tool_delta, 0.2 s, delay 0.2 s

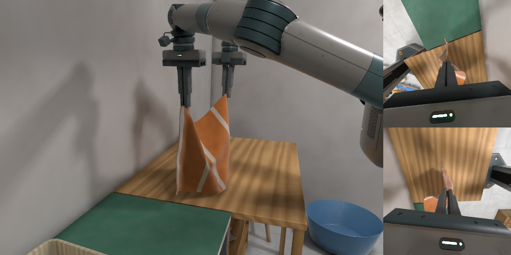R 142 149 1151, -4 99 -10, 88 -1 -47, 6. L -17 148 914, 4 100 7, -87 0 49, 2. Base. Camera 1254, 0 24 97, 100 -1 0

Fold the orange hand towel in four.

R549454474499501481498 L475470482499498478498 B500500500
